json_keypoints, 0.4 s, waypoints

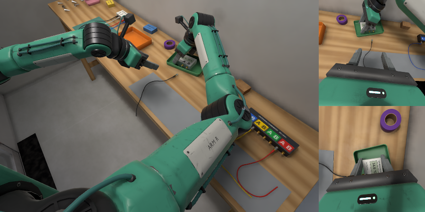R 794 -330 805, 24 38 -89, 86 -52 1, 54. L 621 -232 919, 46 -54 -71, -76 -65 0, 61. Camera 115 -359 1339, 59 13 -80, 13 -99 -7
{"right": {"points": [765.0, -375.5, 912.0, 762.3, -310.8, 804.4, 825.7, -349.1, 805.2]}, "left": {"points": [566.1, -167.4, 1003.6, 590.2, -258.2, 918.7, 651.7, -206.0, 918.6]}}

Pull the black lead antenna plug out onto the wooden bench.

{"right": {"points": [764.9, -375.0, 912.3, 756.6, -307.1, 804.5, 831.1, -352.1, 805.6]}, "left": {"points": [566.2, -167.4, 1003.6, 590.3, -258.1, 918.7, 651.7, -205.9, 918.6]}}
